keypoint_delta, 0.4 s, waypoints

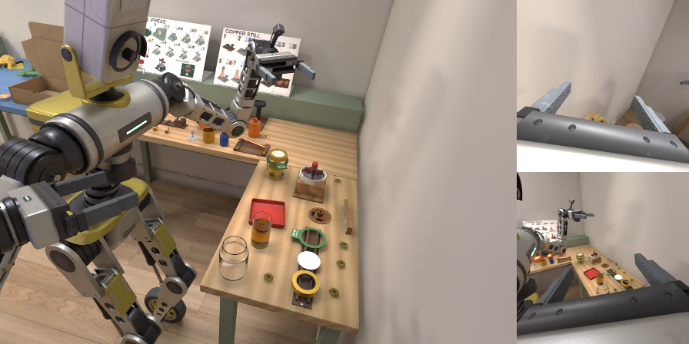R -200 320 389, 71 7 70, 69 -23 -68, 110. L 113 259 830, 43 7 -90, -90 5 -43, 110. Base. Camera 735, 5 57 82, 100 -9 0

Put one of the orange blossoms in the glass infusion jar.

R500500500500500500500500500 L500500501500500500500500500 B530498422
